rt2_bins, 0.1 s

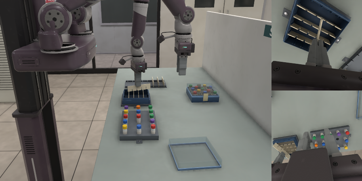R 525 -90 228, 0 0 -100, 0 -100 0, 36. L 347 149 90, 0 1 -100, -29 96 1, 1. Base. Camera 330 -1056 510, 0 94 -35, 100 -1 -1

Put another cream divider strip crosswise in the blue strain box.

0 128 128 128 128 128 128 158 125 116 128 128 128 112 255 128 128 128
